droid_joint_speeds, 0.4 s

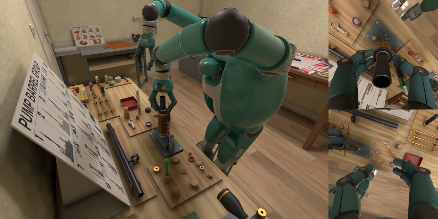R joints 115 66 -82 113 -76 75 -53, 446 -109 333, 21 15 -97, 57 -82 0, 45, tips 0 -32 146, 12 30 147, -12 30 147. L joints 116 53 -102 114 -75 66 -139, 401 93 203, 1 0 -100, -80 60 -1, 39, tips 0 28 145, 12 -28 146, -12 -27 146. Torso joints 475. Base. Camera 542 733 617, -19 -82 -54, -97 23 -1

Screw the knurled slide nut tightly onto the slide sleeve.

[-0.01, 0.00, 0.00, -0.01, 0.00, 0.00, 0.00, 0.64, 0.000, 0.000, 0.000, 0.000, 0.000, 0.000, 0.000, 0.000, 0.000, 0.14, -0.04, -0.19, -0.01, 0.10, -0.15, 1.95, 0.69, 0.000, 0.000, 0.000, 0.000, 0.000, 0.000, 0.000, 0.000, 0.000, 0.001, 0.000, 0.000, 0.000]
